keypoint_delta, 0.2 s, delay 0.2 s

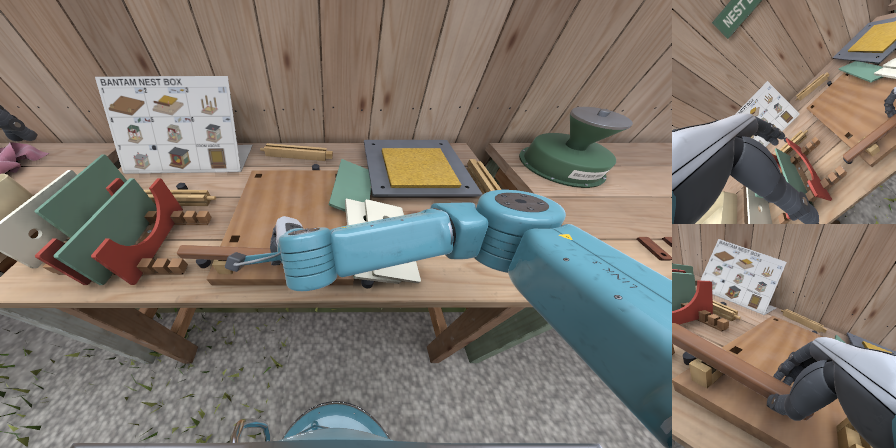R -128 408 283, -41 91 8, 1 -8 100, 18, tips 15 29 124, 24 63 125, 6 63 125. L -399 134 219, 0 100 0, 0 0 -100, 96, tips 15 12 123, 23 -106 124, 6 -106 125. Base. Head 0 48. Camera 492, 0 74 67, 100 0 0

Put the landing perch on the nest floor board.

R500476500501498516501500486t503525491i498487495m500490496 B500500500
